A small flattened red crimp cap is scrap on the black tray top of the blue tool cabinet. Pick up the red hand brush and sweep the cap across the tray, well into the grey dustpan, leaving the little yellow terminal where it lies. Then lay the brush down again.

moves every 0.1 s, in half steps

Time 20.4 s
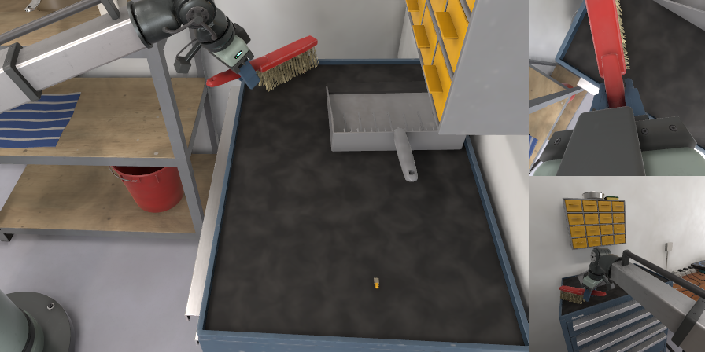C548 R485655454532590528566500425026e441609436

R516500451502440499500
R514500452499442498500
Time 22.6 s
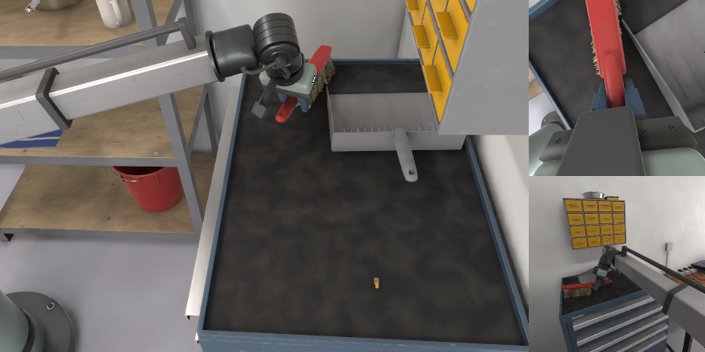C548 R509660440519590539590500457026e474613415

R479502531500546500500
R478502540500546500500
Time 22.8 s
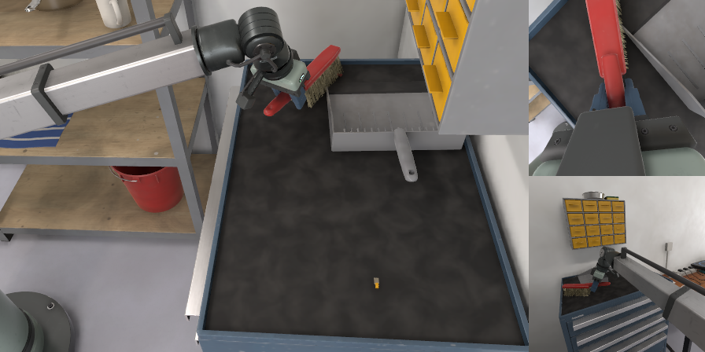C548 R507660443526590535581500441026e468613421

R483500545500546500500
R492500552501546502500
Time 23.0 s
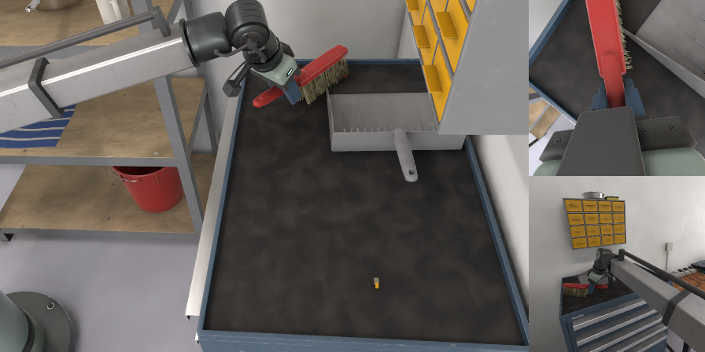C548 R505660448532590530569500428026e463613427

R505500550501546502500
R518500551500542500500
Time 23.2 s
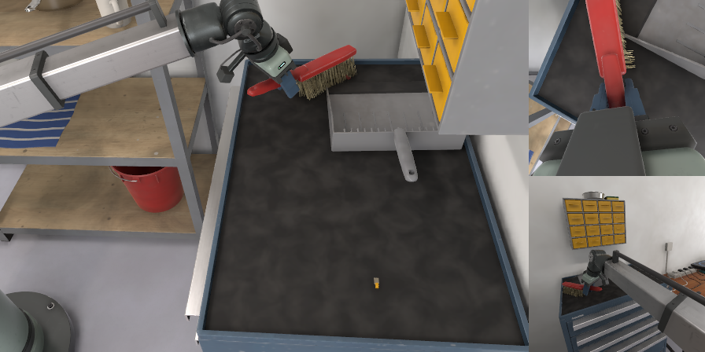C548 R505660453536590524555500416026e461613435

R527500547500536500500
R532500538500530500500
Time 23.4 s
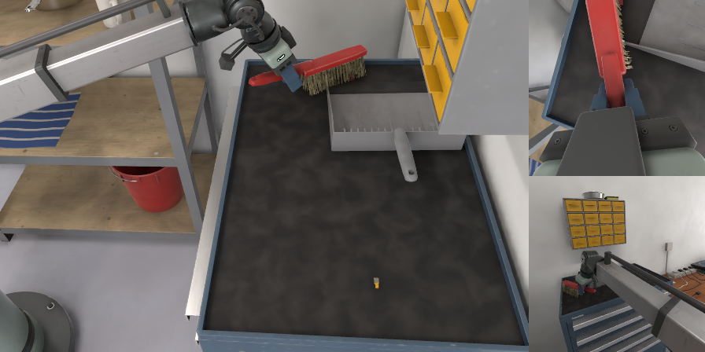C548 R508660458539590518542500409026e462613443

R535500528500522500500
R535500519500516500500
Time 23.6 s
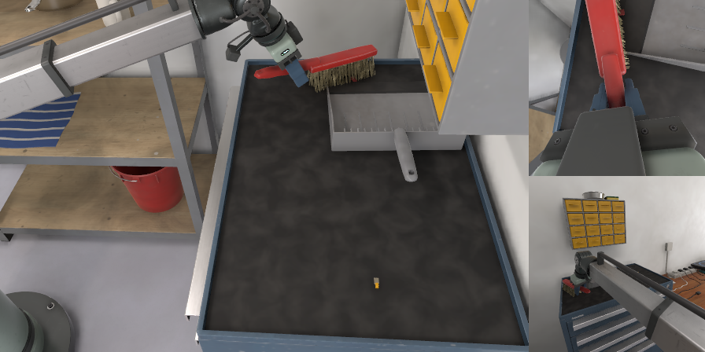C548 R512660462541590515534500406026e465613448

R534500518501514502500
R532500514500512500500
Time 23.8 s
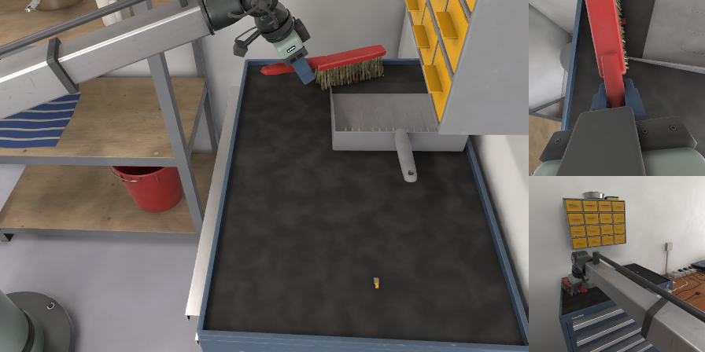C548 R516660464541590513529500404026e469612451

R531500510498510501500
R529500507498512501500
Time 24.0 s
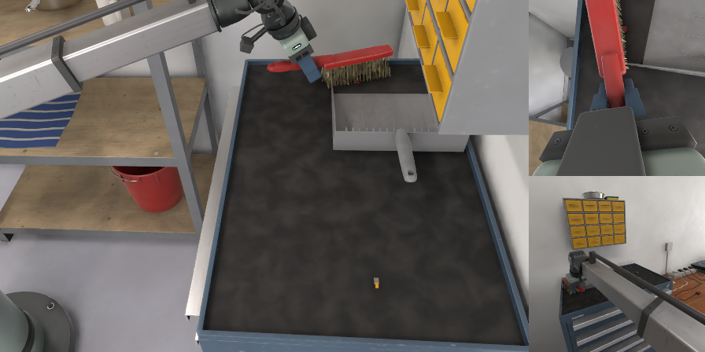C548 R520659465542590510525500403026e472612453

R527500501501512502500
R523498492501510502500
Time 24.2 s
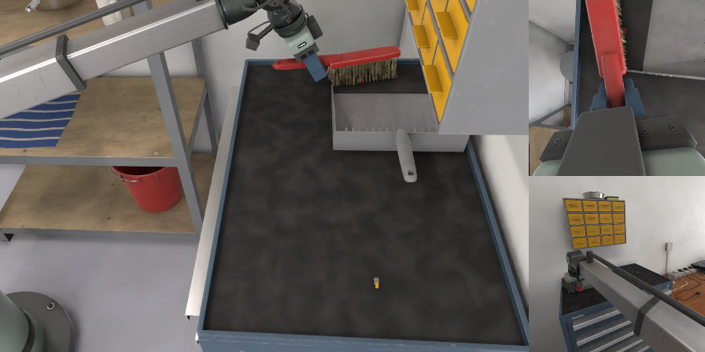C548 R523659465542590509520500402026e475612454

R519496485499508503500
R516494477498506505500
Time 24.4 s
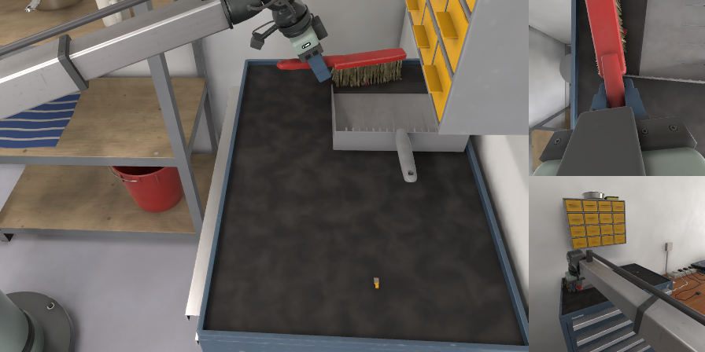C548 R525659464542591507517500401026e477612454

R514492472498504505500
R511492466500502504500
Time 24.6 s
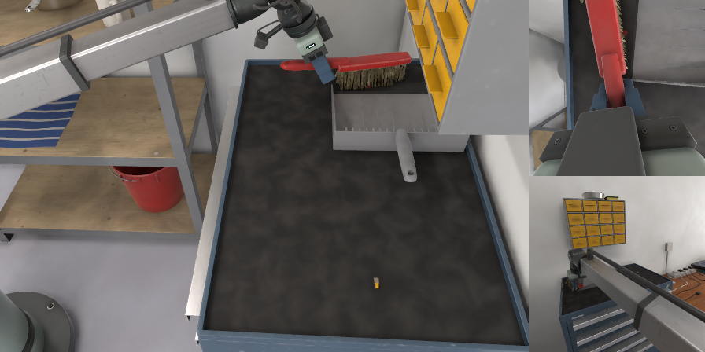C548 R526658460540592506516500401026e480610451

R512490462
R513494459500498496500
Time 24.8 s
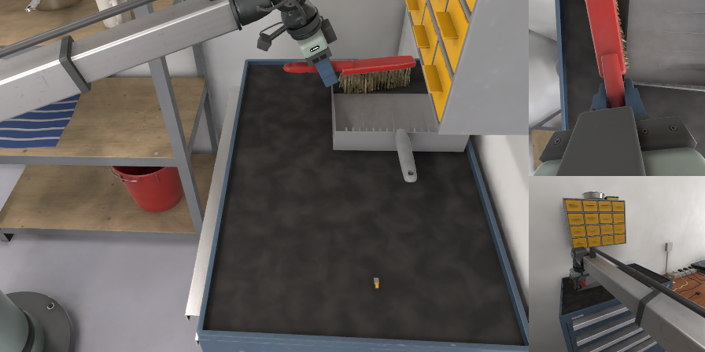C548 R528657456539592506515500401026e481609448

R512498458500498491500
R513500455502500490500
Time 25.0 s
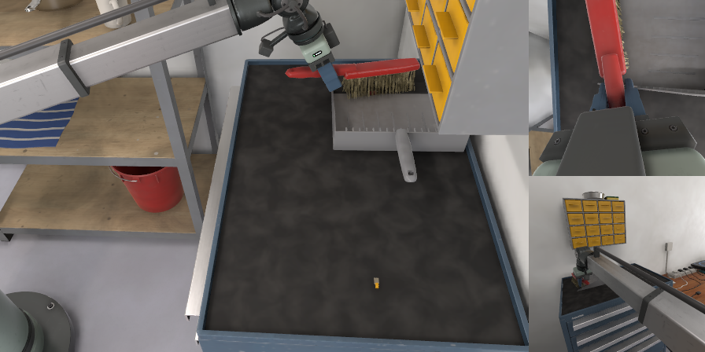C548 R529657452541591507516500401026e481610443

R513502455
R514502457500500496500
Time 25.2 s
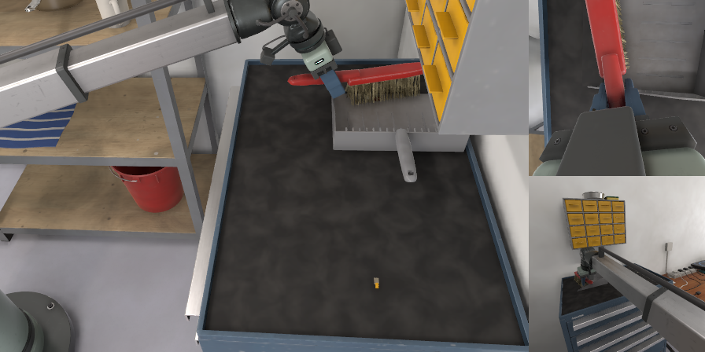C548 R530658446543590507516500401026e481611438

R513502459
R514500457
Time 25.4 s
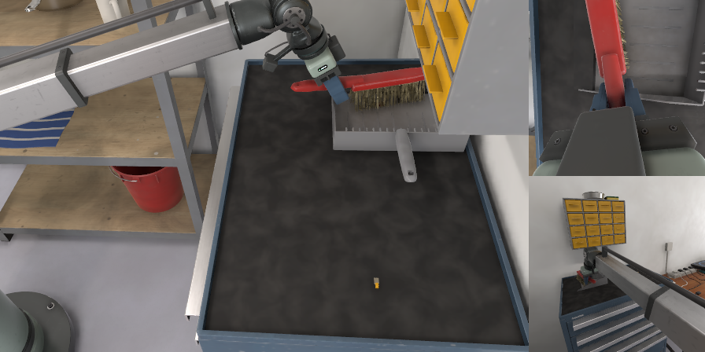C548 R531658442544590507516500401026e482611434

R514498459500500500500
R512498462
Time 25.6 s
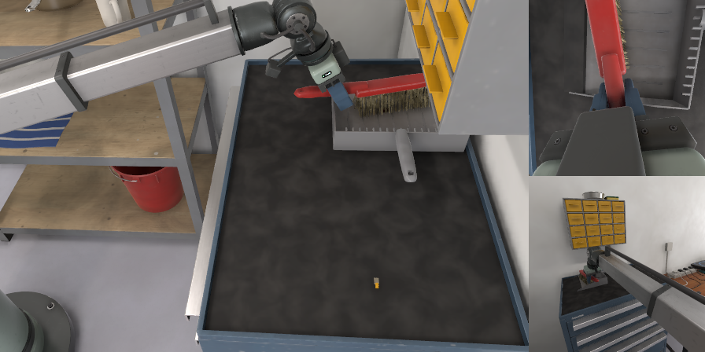C548 R533658437543590507516500401026e484611430

R509498470500500500500
R505498482
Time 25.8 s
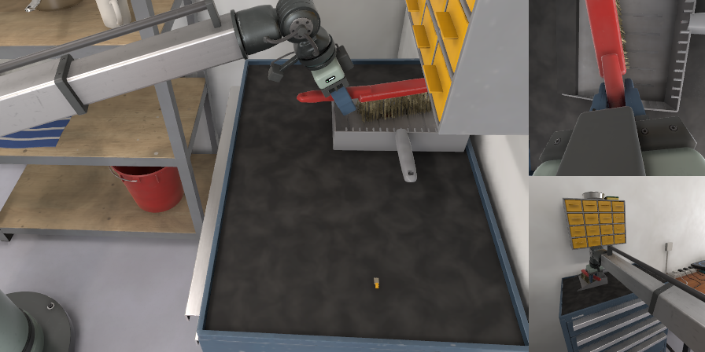C548 R534658434543590507516500401026e485611427

hold
R500498500
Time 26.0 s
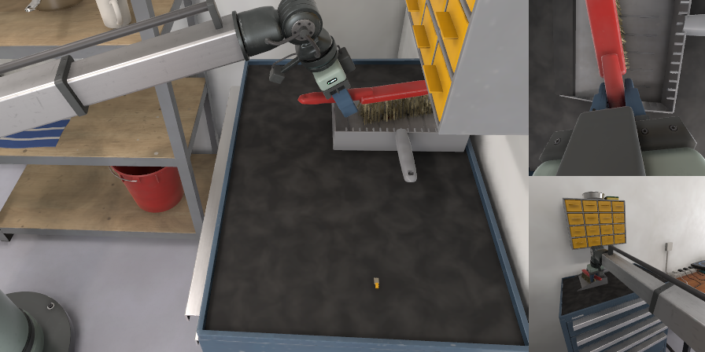C548 R534658433543590507516500401026e485611426

hold
R500496500
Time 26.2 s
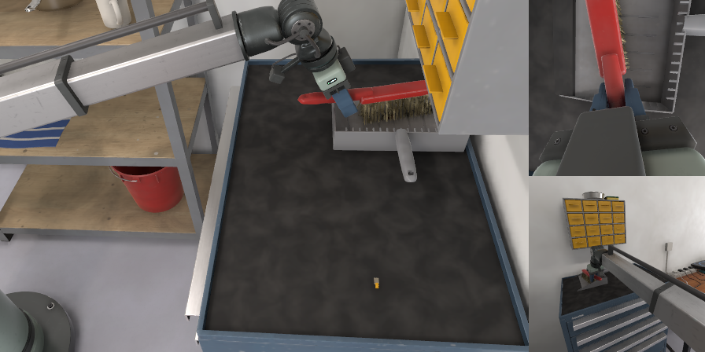C548 R534658433543590507516500401026e485611426

R500482504
R500464509
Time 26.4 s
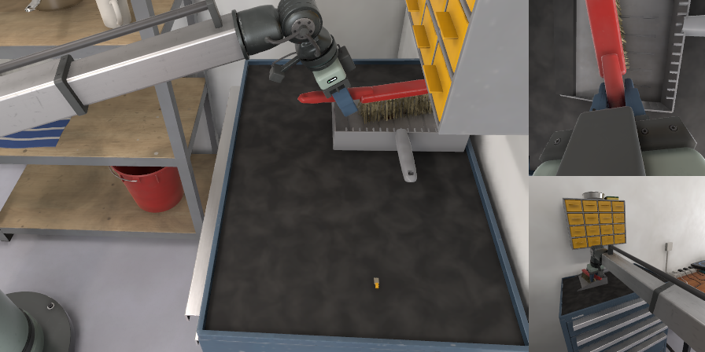C548 R534657434543590507516500401026e485610427

R501442513
R499426512500504500500
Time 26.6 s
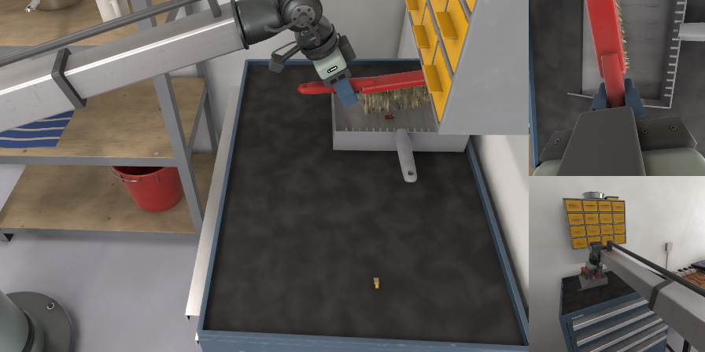C548 R534651435543590507516500401026e485604428

R488430497500520500500
R476448476501538497500
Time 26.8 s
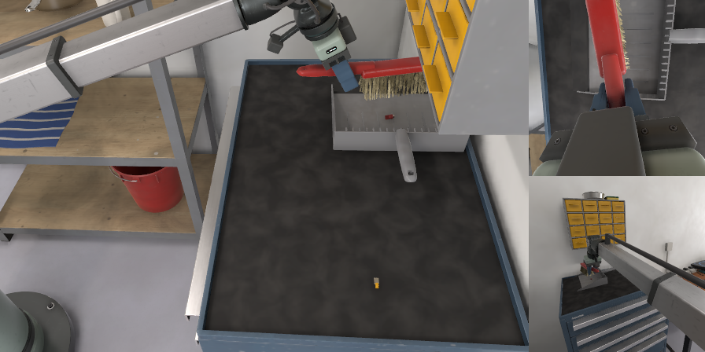C548 R533643435542590504509500400026e485597429

R468474457501548497500
R461492447499554498500
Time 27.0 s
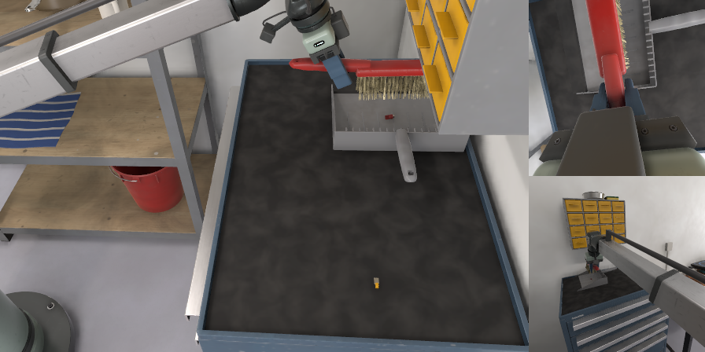C548 R530640430543590496491500400026e481594429

R460502444500556500500
R460502444500556500500
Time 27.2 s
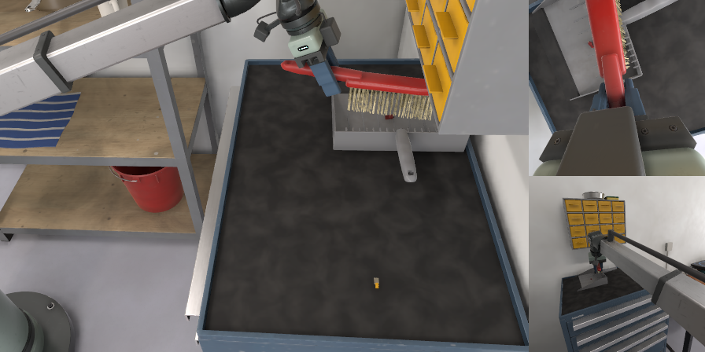C548 R525640424541590487469500405026e477595429

R461504443499556498500
R460504445499556498500
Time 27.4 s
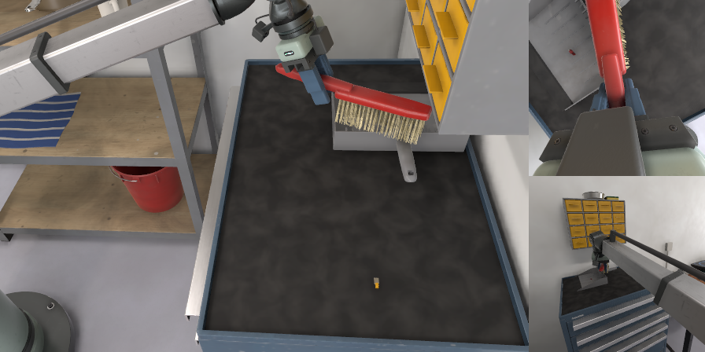C548 R520640418537590478449500414026e475595427

R459502446499556498500
R458502444500556500500
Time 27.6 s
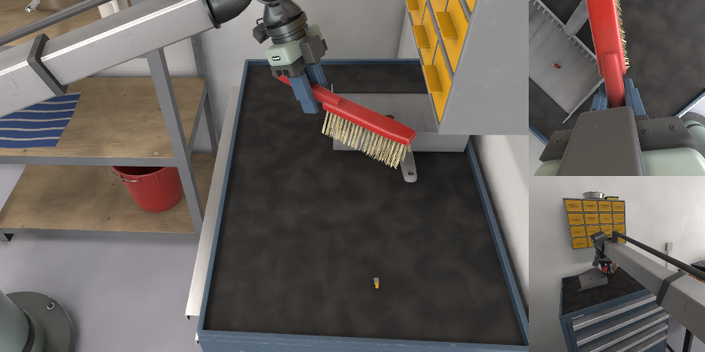C548 R516641412532590471432500427026e474596426

R457502443500556500500
R458502444499556498500
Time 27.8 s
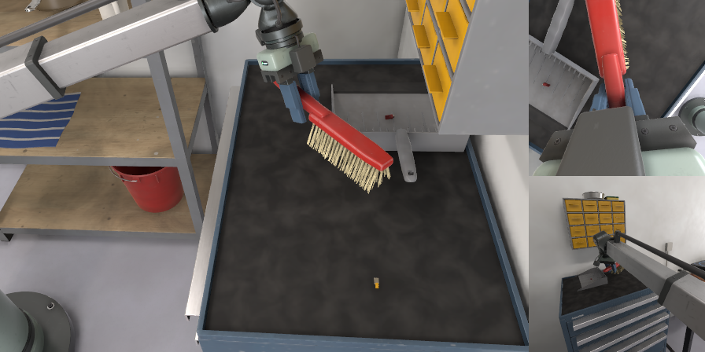C548 R511641406525591465418500443026e473596423

R457502447499556498500
R458504449500556500500
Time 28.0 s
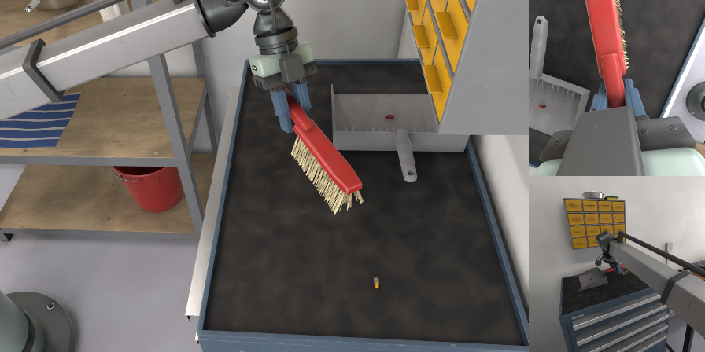C548 R506642400517590461407501463026e472596420

R458506449498554501500
R458510451498552501500
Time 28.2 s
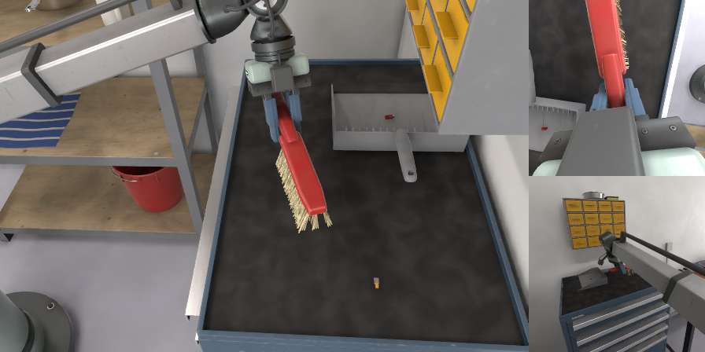C548 R501643394508591458401501483026e473597417

R465530461500544500500
R477550473500530500500
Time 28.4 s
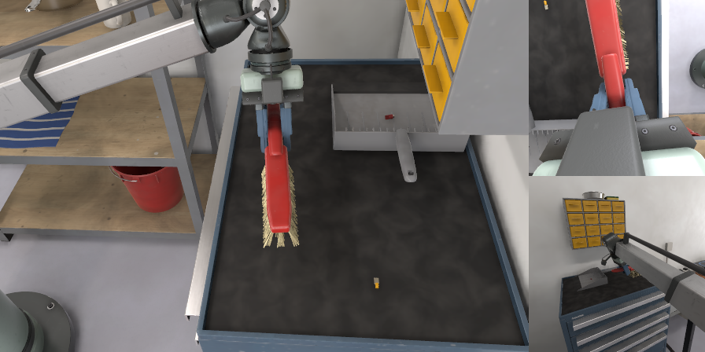C548 R497645390500591458400501501026e473600413

R489560485497514499500
R496560495497504499500
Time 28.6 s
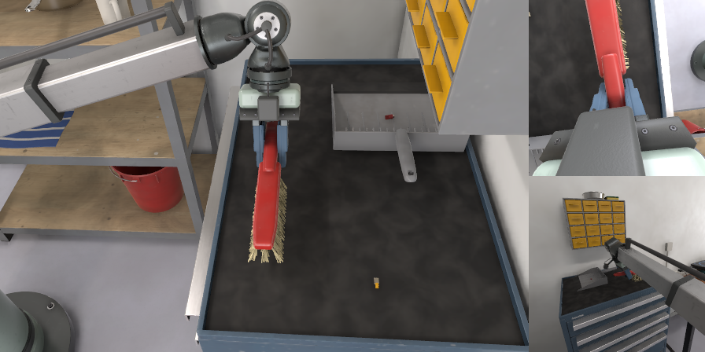C548 R496652388498591458400501507026e473606411

R498544501
R501528502
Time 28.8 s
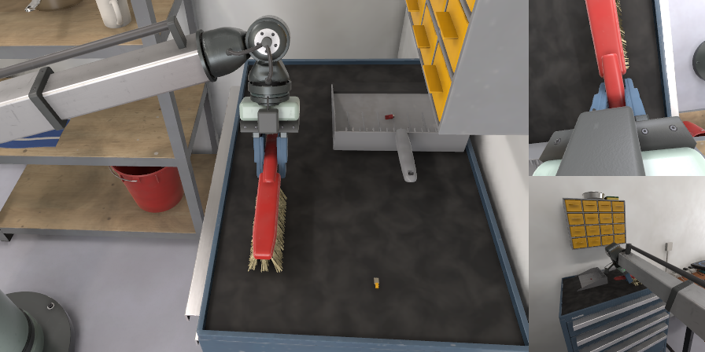C548 R495658388498591458400501507026e472611411

R501514502
R500502500498500501500
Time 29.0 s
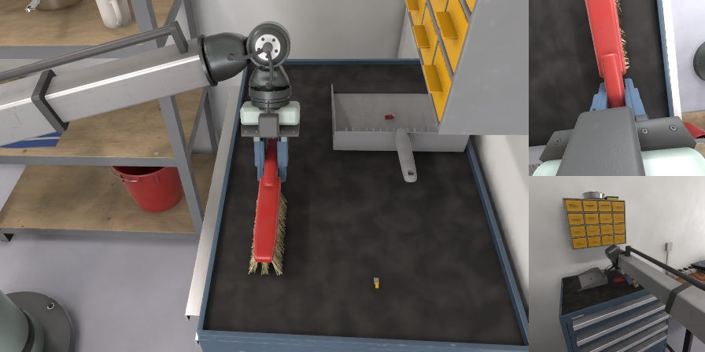C548 R496660388498590457400501507026e472613412

hold
hold
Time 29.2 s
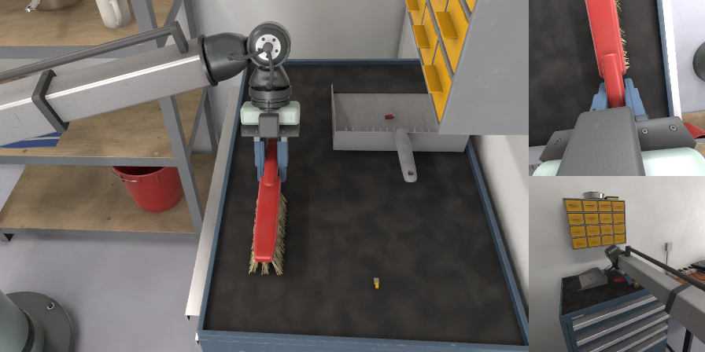C548 R496660388497590457400501507026e473613412

R500500500501500502522
hold
